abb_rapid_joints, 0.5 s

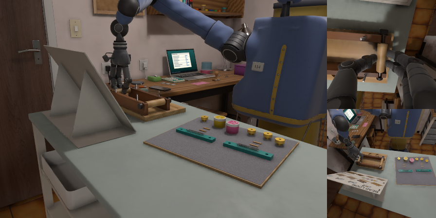R joints 142 50 -140 113 -72 25 -126, 686 -409 66, 1 0 -100, -2 -100 0, 20, tips 0 -22 176, 15 21 178, -15 20 178. Torso joints 454. Base. Camera 1281 591 319, -62 -73 -29, -76 64 0
MoveAbsJ [141.6,49.8,-139.8,112.6,-71.7,24.8,-125.9], vmax, fine, tool0;
g_MoveTo 20.0;
Set_thumb [0.0,-21.8,176.0];
Set_index [15.2,21.0,177.5];
Set_middle [-15.2,20.3,178.0];
Set_torso [453.7];
Set_base [0.0,0.0,0.0];

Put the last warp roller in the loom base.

MoveAbsJ [141.6,49.9,-139.8,112.5,-71.7,24.7,-125.9], vmax, fine, tool0;
g_MoveTo 125.0;
Set_thumb [0.0,-86.6,179.6];
Set_index [15.2,83.8,180.7];
Set_middle [-15.2,76.4,182.3];
